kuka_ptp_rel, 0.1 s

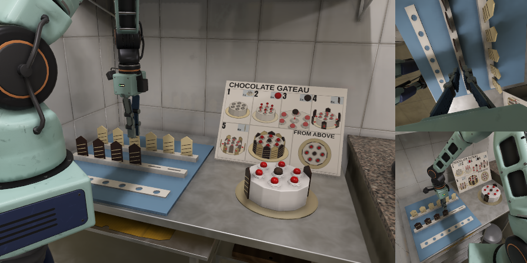R joints -19 39 31 107 -29 42 -57, 381 329 942, 1 0 -100, 83 55 1, 12. Torso joints 423. Base. Camera -16 -477 1251, 60 73 -33, 78 -63 2

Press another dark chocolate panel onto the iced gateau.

PTP_REL {A1 -0.58, A2 1.09, A3 -0.74, A4 -0.05, A5 -0.70, A6 -1.07, A7 0.54}
